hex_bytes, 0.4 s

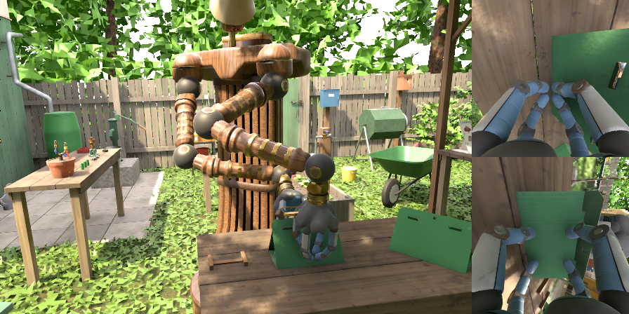R 207 489 1019, 10 50 -86, -66 -61 -43, 89, tips 0 -54 179, 54 0 179, 0 54 179, -54 0 179. L 222 500 897, -2 99 14, -79 -10 61, 16, tips 0 18 179, 18 0 179, 0 -18 179, -18 0 179. Base. Camera 552, -1 21 98, 100 3 0

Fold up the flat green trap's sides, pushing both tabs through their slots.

89B8A547B93F6C57F68428007E17FD8208027FF7FF82B7FE7D77FE7FE9346C45AB800800800DD680083D8008498017FD8017BB7FE7B57F77FA800800800
